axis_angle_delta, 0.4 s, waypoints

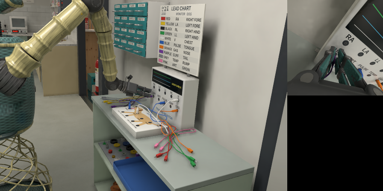R 821 -172 886, 94 -16 -30, -5 -94 35, 11. Base. Camera 55 -1498 1328, 47 84 -29, 88 -48 4

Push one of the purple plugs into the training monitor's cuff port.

position: 1.1 0.0 0.0; gripper: 0.0
base: 0.0 0.0 0.0
